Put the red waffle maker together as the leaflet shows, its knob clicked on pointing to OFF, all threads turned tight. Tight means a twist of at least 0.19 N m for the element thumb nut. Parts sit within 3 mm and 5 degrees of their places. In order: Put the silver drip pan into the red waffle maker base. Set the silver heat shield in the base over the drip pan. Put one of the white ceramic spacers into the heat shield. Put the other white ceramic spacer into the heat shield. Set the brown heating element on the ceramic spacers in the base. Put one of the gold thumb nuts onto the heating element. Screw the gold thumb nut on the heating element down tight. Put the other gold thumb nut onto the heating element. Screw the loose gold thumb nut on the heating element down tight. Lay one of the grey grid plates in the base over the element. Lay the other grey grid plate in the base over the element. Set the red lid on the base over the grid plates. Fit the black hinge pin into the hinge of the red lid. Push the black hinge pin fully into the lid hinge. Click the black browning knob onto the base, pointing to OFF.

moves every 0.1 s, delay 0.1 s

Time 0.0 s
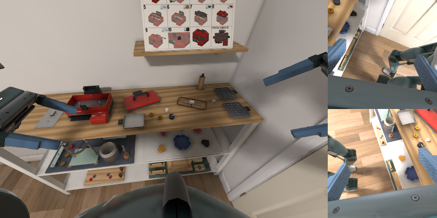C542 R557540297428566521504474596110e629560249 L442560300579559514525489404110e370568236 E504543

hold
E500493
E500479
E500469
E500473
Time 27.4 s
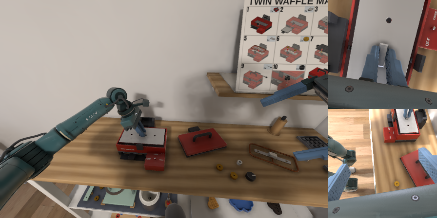C535 R557543296428566521504474596110e629563248 L477610351537593496490500401013e407577299 E504536

L499503500
hold
hold
hold
L500501500501501500500
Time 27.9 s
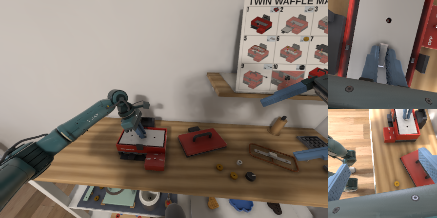C535 R557543296428566521504474596110e629563248 L477611351536593496490499401013e408577299 E504536

L500504500
L500505500501500499500
L500505501
L500505500
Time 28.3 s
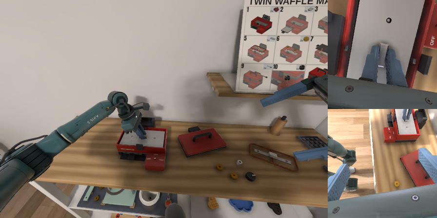C535 R557543296428566521504474596110e629563248 L477613351537593497489501401013e407578298 E504536

L500505500
L500505500
L500505500
L500505500
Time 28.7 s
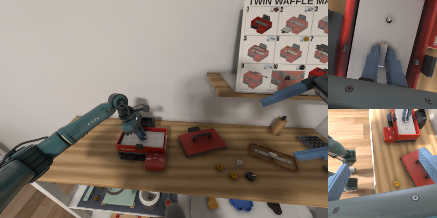C535 R557543296428566521504474596110e629563248 L477616351537593497489501401013e407579298 E504536

L500505500e503506498
L500505500e503506498
L500505500e501502499
L500504500
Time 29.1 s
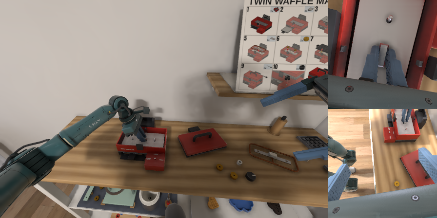C535 R557543296428566521504474596110e629563248 L477618351537593497489501401013e408581297 E504536

L500505500
L500505500
L500505500
L500505500
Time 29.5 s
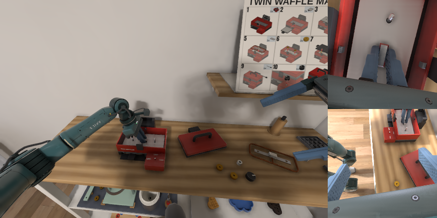C535 R557543296428566521504474596110e629563248 L477621351537593497489501401013e408582296 E504536

L500505500
L500499500
hold
hold
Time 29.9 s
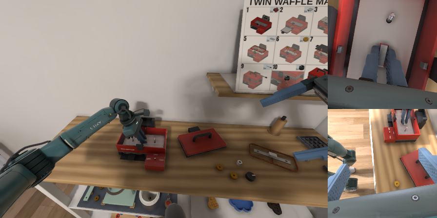C535 R557543296428566521504474596110e629563247 L477621351537593497489501401013e408582296 E504536

hold
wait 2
R500500500500500500460 L500500500500500500513
R500500500500500500460
R500500500500500500460
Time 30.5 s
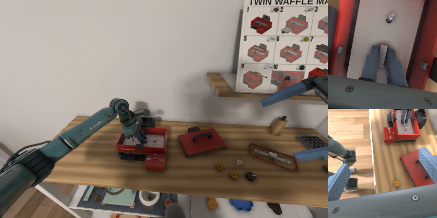C535 R556543296428566521504474596109e629563248 L477621351537593497489501401018e408582296 E504536

R500500500500500500460
R500500500500500500460
R500500500500500500460
R500500500500500500468
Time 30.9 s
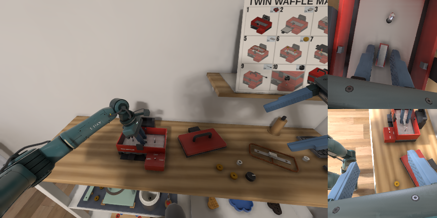C535 R556543296428566521504474596073e629563248 L477621351537593497489501401026e408582296 E504536

hold
hold
hold
R501503501499502499500 L499496499
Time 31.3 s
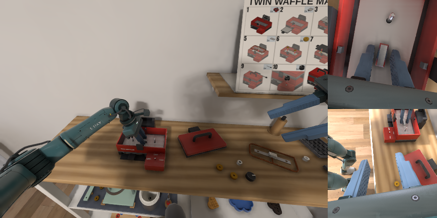C535 R556543296428566521504474596041e629563248 L477621351537593497489501401026e408582296 E504536

R505513505495507498500 L497482499
R508523509491513496500 L490471496500498500500
R512533513488519494500 L474471486500492499500
R514539516486523494500 L459478476500488498500
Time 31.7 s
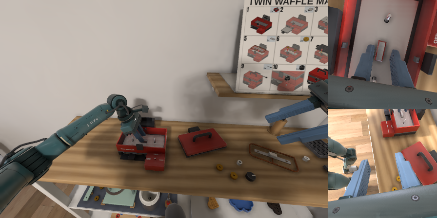C535 R558548298432570523513481597041e630562244 L475614351537593497490501400026e406579296 E504536

R515540516487525494500 L451485473500485497500
R516540516488526494500 L448491475500484496500
R516541516489526494500 L446496477500484496500
R516540517491527495500 L449499481500485496500
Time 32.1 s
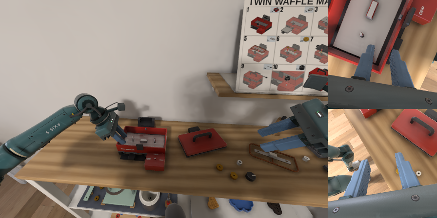C535 R565566306449581530548497588041e632560237 L455607340541591506512501401026e385575280 E504536

R516539517492528496500 L459501486500488496500
R516540516493528496500 L472502491500492497500
R516540517495528497500 L486502496
R515539517497529497500
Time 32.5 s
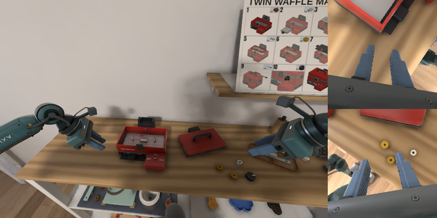C535 R572584313469588536579503561041e632560236 L436607334544589514530500405026e372565262 E504536

R516539517499529498500
R516538517500529498500
R516540517501529499500
R514540517503526499500
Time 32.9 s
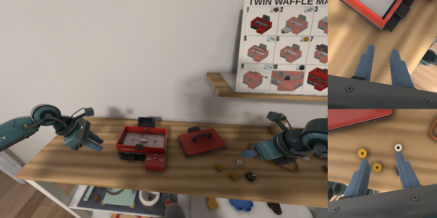C535 R579601320490590543598501521041e629569238 L435607333544588514531500405026e371564261 E504536

R509536512502518499500
R505527508501509500500
R502514504501503500500
R501504501
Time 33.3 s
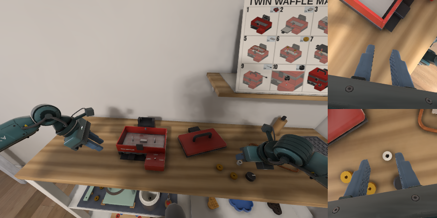C535 R584617326503589546600500493041e625579239 L435607333544589514531500405026e371564261 E504536

hold
hold
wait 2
L500500500500499500500
L500501500
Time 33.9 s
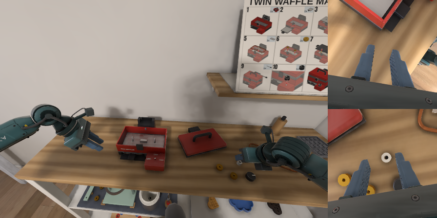C535 R584618326503588547600500493041e624579239 L435607333544589515531500405026e371564261 E504536

hold
hold
R502511503500501500500
R504523506
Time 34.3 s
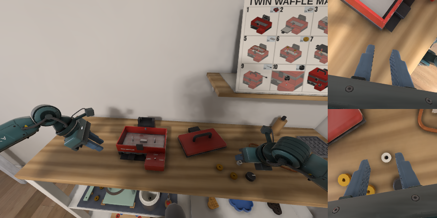C535 R584618326503588547600500493041e624579239 L435608333544589515532500405026e371564261 E504536

R503526506
R502521505
R500512502
hold
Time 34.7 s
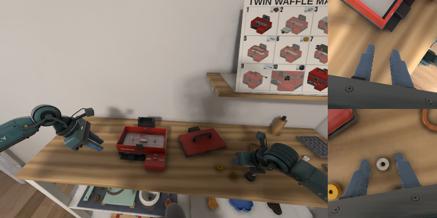C535 R586628328504588547600500492041e622583239 L435608333544589515532500405026e371564261 E504536

R500500500
hold
R500500500500500500460
hold
hold
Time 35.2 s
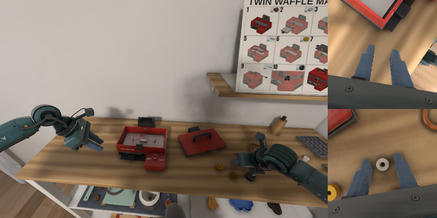C535 R586629329504588547600500492033e622583238 L435608333544589515532500405026e371564261 E504536

hold
hold
hold
R499497500
